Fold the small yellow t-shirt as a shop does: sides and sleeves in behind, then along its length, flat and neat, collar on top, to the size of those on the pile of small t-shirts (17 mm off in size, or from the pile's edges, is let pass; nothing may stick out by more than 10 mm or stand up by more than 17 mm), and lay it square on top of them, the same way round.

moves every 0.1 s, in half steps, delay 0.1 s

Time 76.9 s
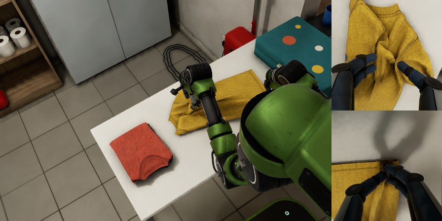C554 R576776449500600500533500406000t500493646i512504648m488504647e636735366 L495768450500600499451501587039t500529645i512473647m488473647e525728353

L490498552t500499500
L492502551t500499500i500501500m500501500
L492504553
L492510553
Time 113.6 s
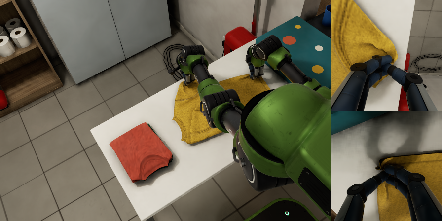C554 R565780487500600501532500405000t500495645i512504646m488504646e616732396 L492781485500600500454500589000t500495641i512501644m488504643e519702388

R502486493 L503484495
R500484494 L502484493i500517490
R501484496 L502486493
hold
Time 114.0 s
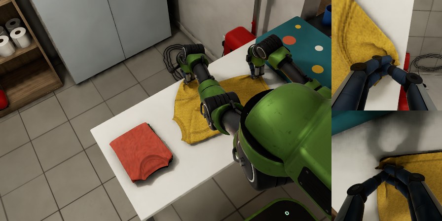C554 R565779486500600500532500405000t500495645i512504646m488504646e616732396 L492779485500600500454500589000t500495641i512501644m488504643e519703387

hold
Lt500510504i500495503m500492503
hold
Lt500509503i500495502
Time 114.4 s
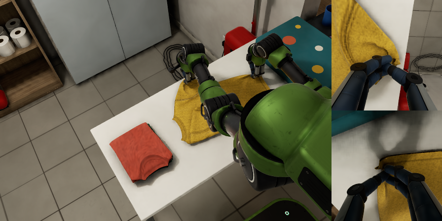C554 R565778486500600500532500405000t500495645i512504646m488504646e616732396 L492778485500600500454500589000t500497642i512500645m488503643e519704386

Lm500494502
hold
Lt500507502
L501496496498500501500t500511502i500492502m500489503
L501494496t500521503i500482502m500480504
L501492496497500499500t500525503i500480502m500472504
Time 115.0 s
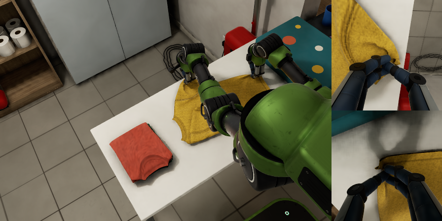C554 R565778486500600500532500405000t500495645i512504646m488504646e616732396 L492778485500600499454501589000t500500641i512498645m488502643e519704386

L501494496497500499500t500527504i500479502
L501494496496500499500i500487500
L501496496496500499500t500506500i500493500
Lt500501500i500497500
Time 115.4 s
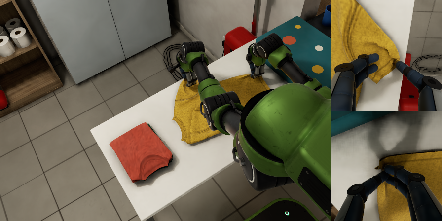C554 R565778486500600500532500405000t500495645i512504646m488504646e616732396 L492777484500600497454503589034t500527645i512476647m488475648e519703387

Lm500500499
Li500501500
L501500497t500499501
Lm500501500
hold
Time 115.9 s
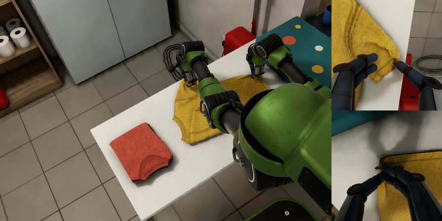C554 R565778486500600500532500405000t500495645i512504646m488504646e616732396 L492777484501600496454504589035t500527645i512475647m488475647e519702388

Lt500499500i500501500m500501500
L501500497t500499500
hold
L501502496
L499504496
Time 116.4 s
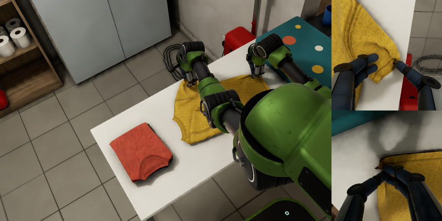C554 R565778486500600500532500405000t500495645i512504646m488504646e616732396 L492777484501600496454504589033t500525646i512476647m488475647e519702388

L499508496
L499508498
L501510497
L501512497
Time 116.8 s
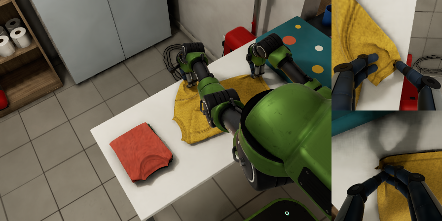C554 R565778486500600500532500405000t500495645i512504646m488504646e616732396 L492779484501600496454504589033t500525645i512476647m488475647e519701388

L501514496
hold
hold
hold
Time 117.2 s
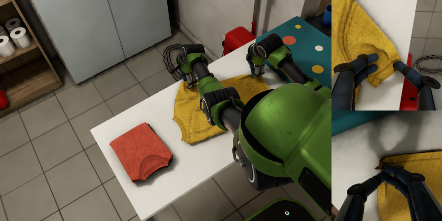C554 R565778486500600500532500405000t500495645i512504646m488504646e616732396 L492780485500600497454503589032t500524645i512476647m488475647e519700389

hold
L502504493t500496501i500506500m500505500
L503504491
L504504488t500495500i500506500m500505500
L506504485t500494500i500506500m500505500
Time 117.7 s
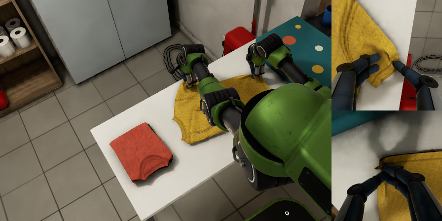C554 R565778486500600500532500405000t500495645i512504646m488504646e616732396 L492780485500600497454503589025t500521646i512481647m488479647e519701389

L506504485t500494500i500506500m500505500
L506504487t500495500i500506500m500505500
L504504488t500495500i500506500m500505500
L504504488t500495500i500506500m500505500
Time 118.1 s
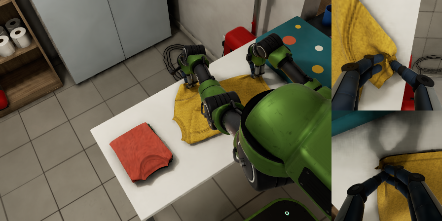C554 R565778486500600500532500405000t500495645i512504646m488504646e616732396 L493780483500600497454503589012t500515645i512487647m488485647e519703387

L504504486t500495500i500506499m500505500
L504504488t500495500i500507499m500505500
L504504488t500495500i500506500m500505500
L504502488t500495500i500505500m500505500
